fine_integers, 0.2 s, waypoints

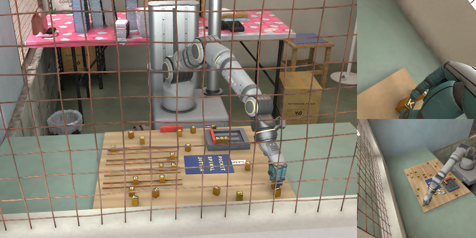R 650 228 38, 0 0 -100, 98 22 0, 10, tips 13 23 104, 13 56 105, 6 36 62. Base. Camera 1625 -118 743, -89 7 -45, 8 100 -1
64964,22826,3789,19580,24542,18,1018,1276,2321,10401,1255,5570,10548,565,3627,6239,0,0,0

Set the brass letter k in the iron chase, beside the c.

64929,22844,3548,19594,24535,28,475,1276,2721,10501,1355,4970,10548,561,3620,6240,-6,-15,0
